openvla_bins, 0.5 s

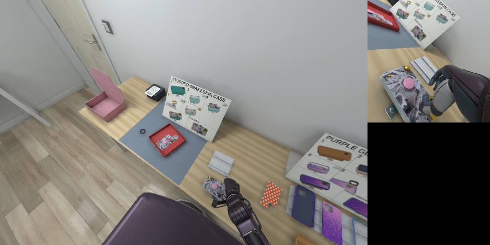R 198 320 639, -3 54 84, 27 -80 53, 13, tips 15 21 90, 14 57 91, 5 36 61, -9 34 53, -18 33 48. Base. Camera 771, 0 -60 -80

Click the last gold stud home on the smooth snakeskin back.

191 177 103 124 92 80 40 128 128 128 128 128 128 128 128 128 128 128 129 128 128 129 128 128 128
